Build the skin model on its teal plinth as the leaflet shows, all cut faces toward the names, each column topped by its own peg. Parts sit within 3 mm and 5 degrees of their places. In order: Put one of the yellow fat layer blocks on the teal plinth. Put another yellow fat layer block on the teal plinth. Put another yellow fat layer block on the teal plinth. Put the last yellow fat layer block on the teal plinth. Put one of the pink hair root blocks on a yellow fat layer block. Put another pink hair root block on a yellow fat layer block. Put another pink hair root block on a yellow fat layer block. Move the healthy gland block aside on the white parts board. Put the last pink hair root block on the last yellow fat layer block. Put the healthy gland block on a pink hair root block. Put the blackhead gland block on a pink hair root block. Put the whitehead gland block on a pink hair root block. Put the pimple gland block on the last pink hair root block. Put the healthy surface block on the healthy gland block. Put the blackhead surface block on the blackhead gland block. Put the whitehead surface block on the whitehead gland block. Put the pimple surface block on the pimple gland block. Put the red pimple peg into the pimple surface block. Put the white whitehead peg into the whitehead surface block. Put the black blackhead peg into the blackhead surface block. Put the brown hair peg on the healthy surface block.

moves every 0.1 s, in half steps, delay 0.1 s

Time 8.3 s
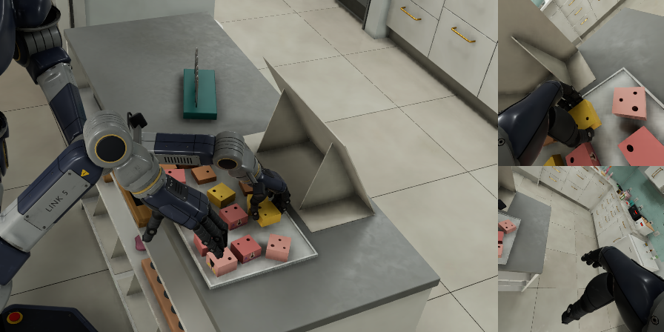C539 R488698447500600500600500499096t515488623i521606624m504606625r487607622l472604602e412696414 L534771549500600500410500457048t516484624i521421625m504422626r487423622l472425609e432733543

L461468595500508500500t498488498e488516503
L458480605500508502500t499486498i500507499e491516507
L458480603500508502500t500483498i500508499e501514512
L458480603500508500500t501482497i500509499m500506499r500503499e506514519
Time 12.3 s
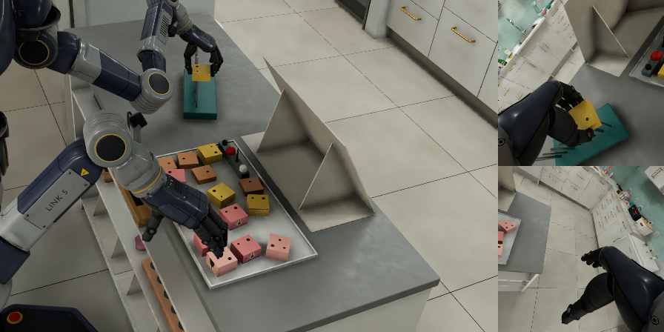C539 R488698447500600500600500499096t515488623i521606624m504606625r487607622l472604602e412696414 L487751670501600501400501497048t515484625i521422625m504422626r488422622l472425609e457729603

L498530500
L498552500
L496570500t501485497i499508499m500506498
L494568501t501484497i499509499e485524489
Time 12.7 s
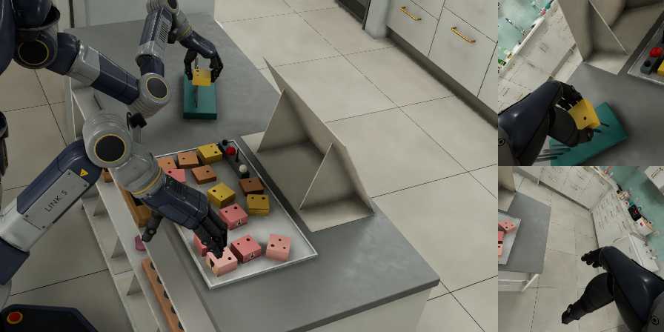C539 R488698447500600500600500499096t515488623i521606624m504606625r487607622l472604602e412696414 L488758669501600501400501497048t515484625i521421625m504422626r487422622l472425609e456732601

L494564501
L496560502500500500500t500483497i500510499m500507499r501503499
L494546501t500482497i500511499r501504499
L494528501t500481497
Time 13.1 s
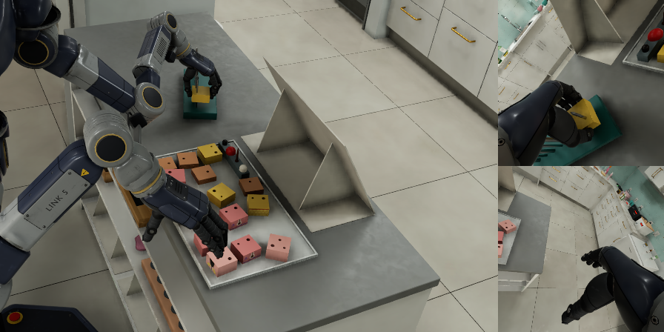C539 R488698447500600500600500499096t515488623i521606624m504606625r487607622l472604602e411696414 L488772669501600501400501498047t515483624i521421625m504421625r488422622l472425609e452737599

L496514502t500482497r500503500
hold
Lt500483497
Lt500484498i500510499
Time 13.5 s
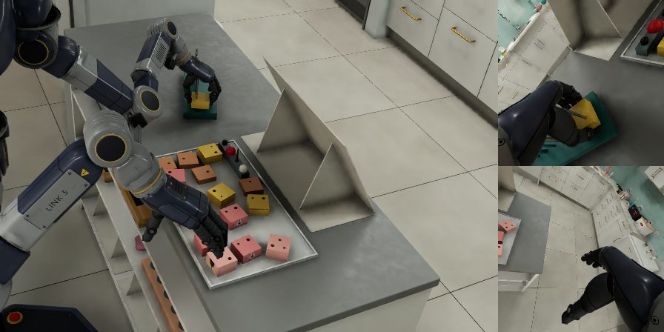C539 R488698447500600500600500499096t515488623i521606624m504606625r487607622l472604602e411696414 L488776669501600501400501498047t515483625i521421625m504421625r488422622l472425609e451739599

Lt499485498
L496502502t499486498
L498504502i499509499
L498504504t499486498m501506499
L498504504t499487498i500508499
hold
